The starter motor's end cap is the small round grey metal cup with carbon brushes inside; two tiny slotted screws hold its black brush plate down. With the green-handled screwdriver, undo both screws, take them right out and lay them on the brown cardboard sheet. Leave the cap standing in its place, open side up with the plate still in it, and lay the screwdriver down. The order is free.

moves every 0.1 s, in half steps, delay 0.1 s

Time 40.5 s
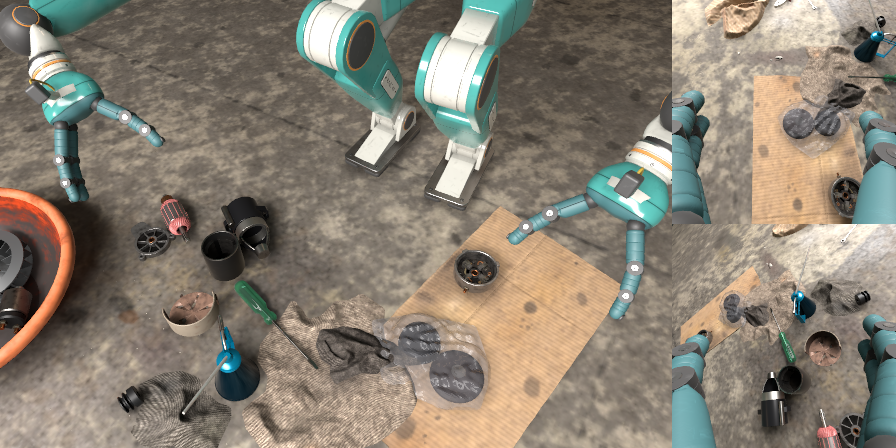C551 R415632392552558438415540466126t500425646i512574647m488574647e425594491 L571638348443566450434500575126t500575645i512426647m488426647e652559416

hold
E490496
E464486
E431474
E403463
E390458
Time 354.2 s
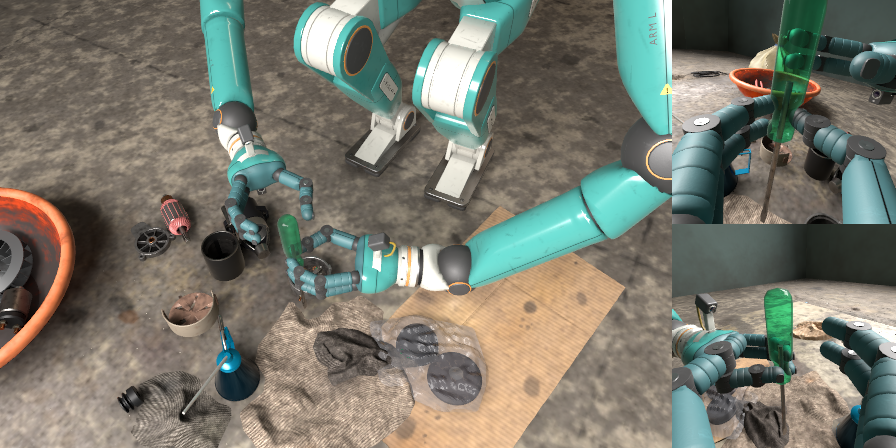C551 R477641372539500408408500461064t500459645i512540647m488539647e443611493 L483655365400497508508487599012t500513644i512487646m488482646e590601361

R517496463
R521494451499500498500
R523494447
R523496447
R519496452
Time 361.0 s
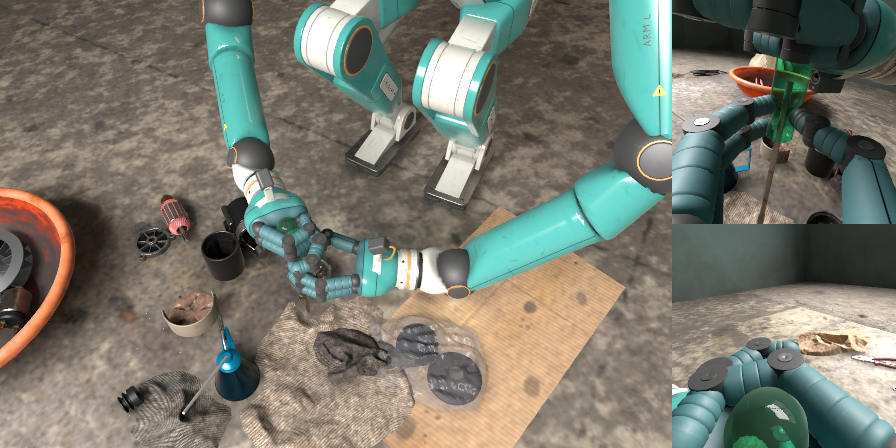C551 R487639348540498408408501460000t500503628i512467562m488467561e448615471 L483656365400497508508488599011t500513644i512487646m488482646e589601362

L500490500
hold
hold
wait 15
Rt500495500i500543465m500544466
Rt500483501m500543466
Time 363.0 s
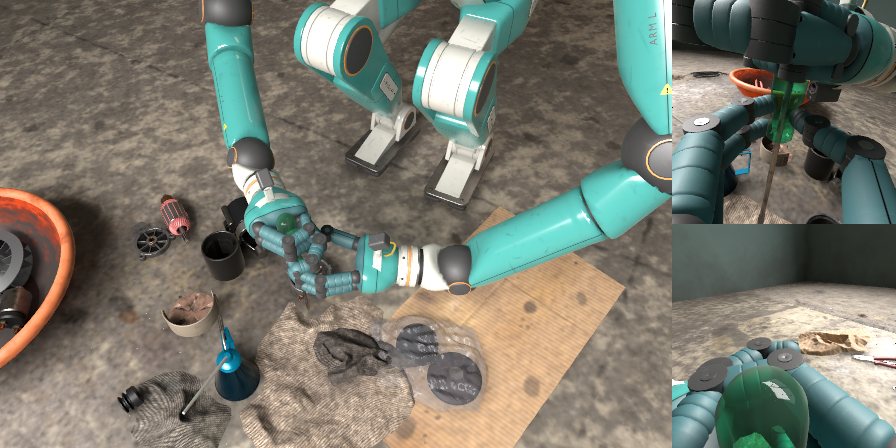C551 R487639348540499408408501460000t500503628i512467562m488467561e448615471 L483655365400497508508488599011t500513644i512487646m488482646e590601361

Rt500481505i500542464m500542465
Rt500469513i500541465m500542466
Rt500469511i500541467m500541468
Rt500471508i500540469
Rt500476506
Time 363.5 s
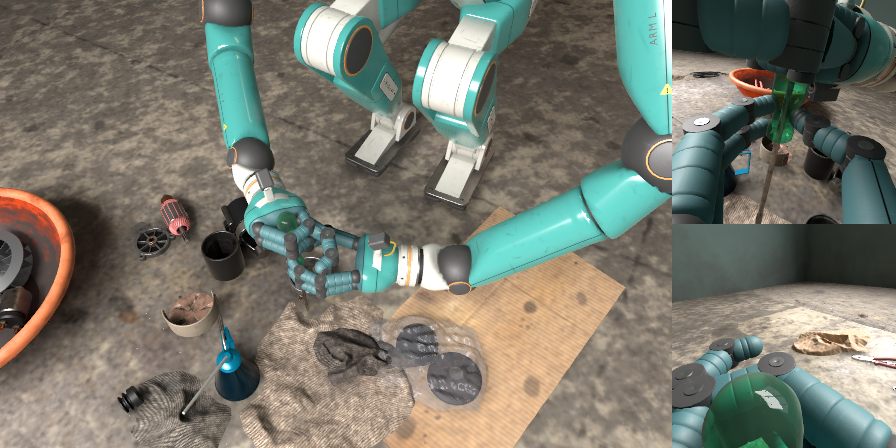C551 R487639348540499408408501460000t500465640i512466554m488466554e448615471 L483655365400497508508488599011t500513644i512487645m488482646e590601361

Rt500481505i500539470m500540471
Rt500483503
Rt500483502
hold
hold
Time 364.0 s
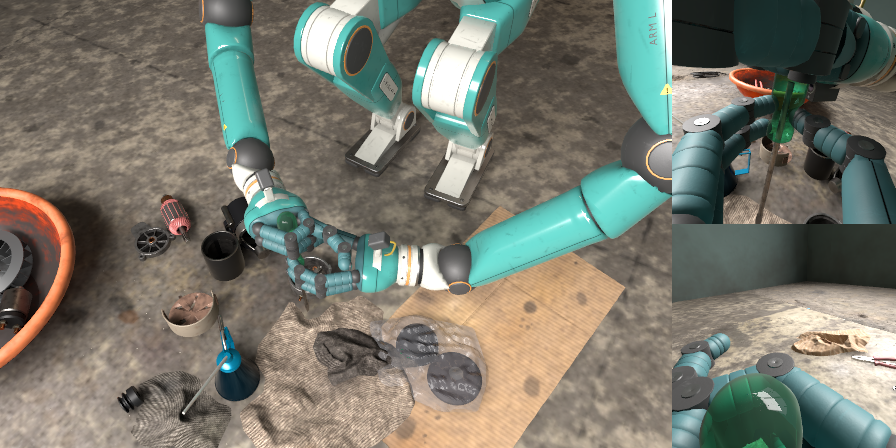C551 R487639348540499408408501460011t500438647i512466554m488466554e448615471 L483655365400497508508488599011t500513644i512487645m488482646e590601361

hold
hold
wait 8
L501502497
L501506497
L499510498
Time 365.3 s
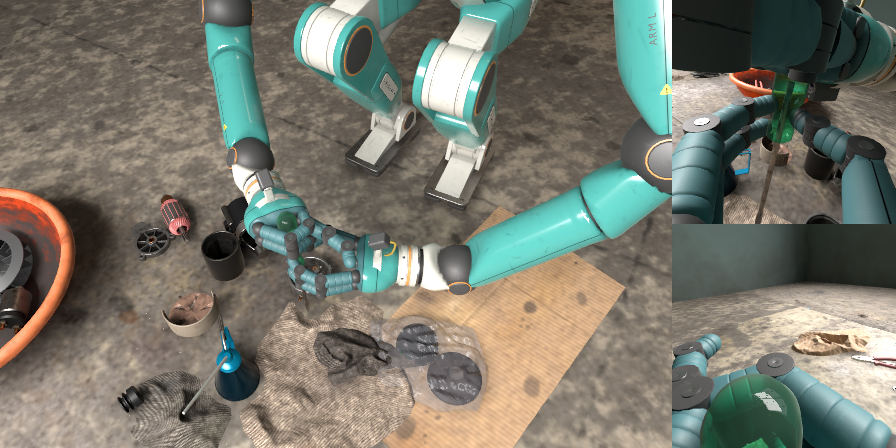C551 R487639348540499408408501460014t500435646i512466554m488466554e448615471 L483655365400496508508488599011t500513644i512487645m488482646e590601362

L501512497
L501508497
hold
hold
L501498497
L501494497
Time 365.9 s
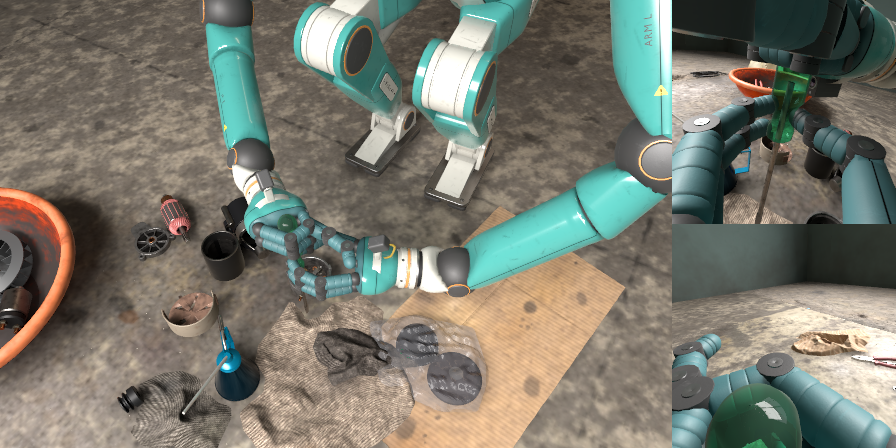C551 R487639348540498408408501460014t500436646i512466554m488466554e449615471 L483656365400496508508488599011t500513644i512487645m488482646e589601362

L501490497
L501490497
hold
L498496497
hold
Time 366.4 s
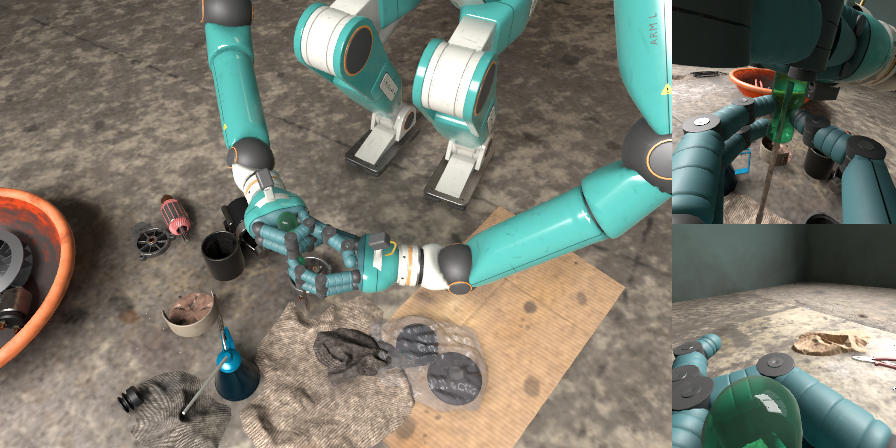C551 R487639348540499408408501460014t500436646i512466554m488466554e448615471 L483655365400497508508488599011t500513644i512487645m488482646e590601361

hold
Rt500520504i500530470m500531469
Rt500568491i500533466m500535465
Rt500564492i500537465m500539464
Rt500546489i500540464m500542463
Rt500524492i500544465m500545464
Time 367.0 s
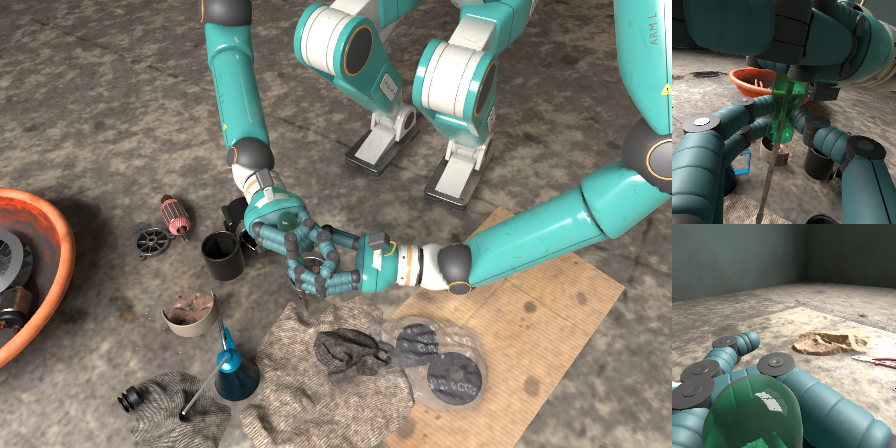C551 R487639348540499408408501460000t500483645i512467554m488467554e448615471 L483655365400497508508488599011t500513644i512487645m488482646e590601361

Rt500516494i500546465m500547465
Rt500514494i500547466m500548466
Rt500514494m500545463
Rt500512494i500547467m500547466
Ri500548467m500547467
Rt500510495m500548467
Rt500509495i500549468
Rt500509495m500549468
Rt500508494
hold
Rt500506496i500550469
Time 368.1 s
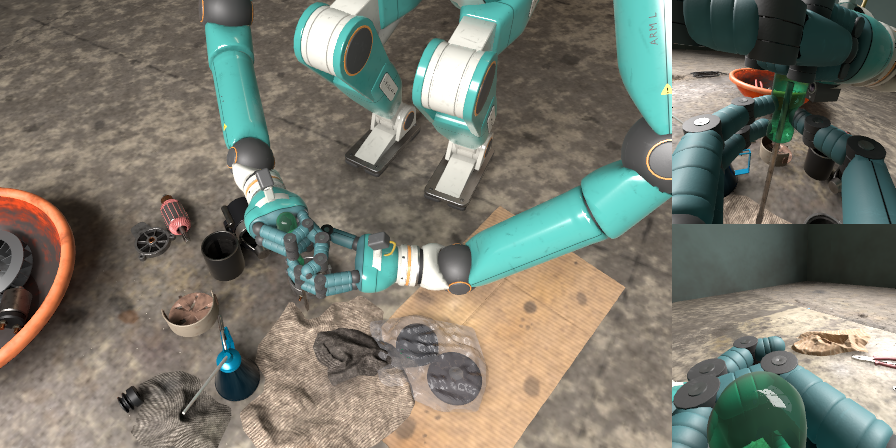C551 R487639348540499408408501460000t500492635i512468554m488468554e448615471 L483655365400497508508488599011t500513644i512487645m488482646e590601361

hold
Rt500505499
Rt500506499
hold
Rm500548467 L501502497t500473484m500524489
Rt500508495 L501506497
Rt500506498m500548466 L499508498
Rt500506498 L499510498
L502508499
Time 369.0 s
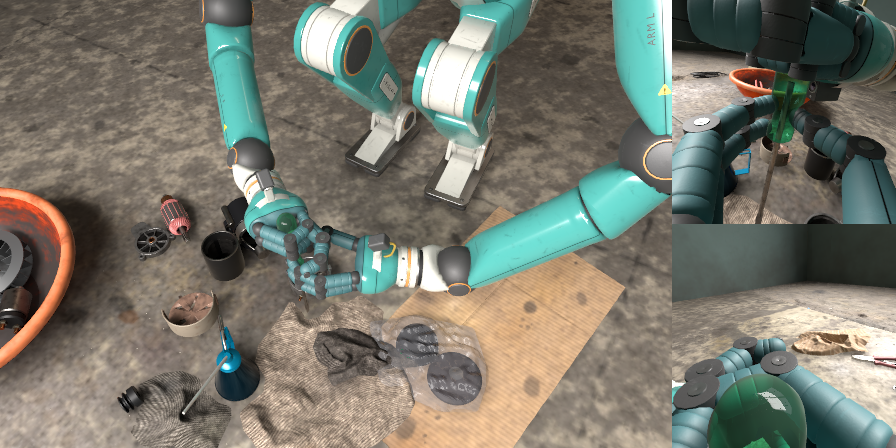C551 R487639348540499408408501460000t500492634i512468554m488468554e449615471 L482656365400496508508488599011t500513644i512487645m488482646e589601362

Ri500550470m500548465
hold
Rm500547465
Ri500550469
Rt500506499m500547464 L501496497
Ri500550468 L501490497
Rt500505499i500549468 L501490497
